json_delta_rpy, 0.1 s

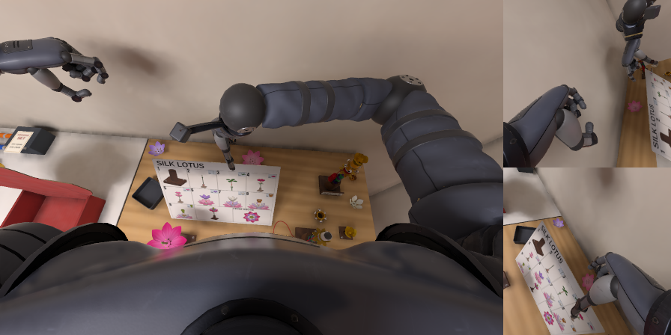R 350 73 367, -24 0 -97, 87 43 -22, 59, tips 15 -4 125, 15 97 125, 6 43 74, -10 40 66, -21 39 59. L 443 348 494, 15 -31 -94, -48 81 -35, 17, tips 17 -25 107, 17 -69 108, 6 -44 75, -10 -40 66, -21 -39 59. Base. Head 0 66. Camera 109 2 806, 41 0 -91, 0 -100 0

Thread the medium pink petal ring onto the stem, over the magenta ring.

{"right": {"position": {"x": 16.9, "y": -8.2, "z": -12.6}, "rotation": {"roll": 1.5, "pitch": 0.1, "yaw": -0.8}}}
